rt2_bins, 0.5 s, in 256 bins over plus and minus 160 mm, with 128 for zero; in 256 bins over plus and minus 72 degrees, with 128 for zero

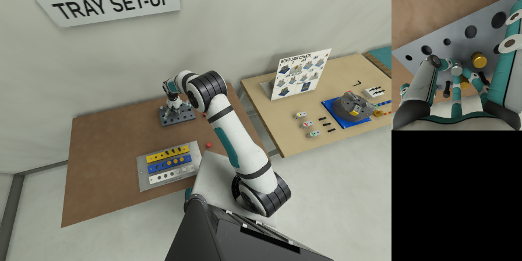R 461 505 54, 0 0 -100, 67 75 0, 23, tips 0 -19 146, 112 -37 129, 11 16 147, -11 15 147, -113 -37 129. Base. Head 18 66. Camera -1 209 875, 39 12 -91, 30 -95 0

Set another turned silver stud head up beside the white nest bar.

0 124 127 154 128 128 129 248 128 144 118 120 130 135 119 116 120 137 116 119 137 131 135 128 128 128 128 128
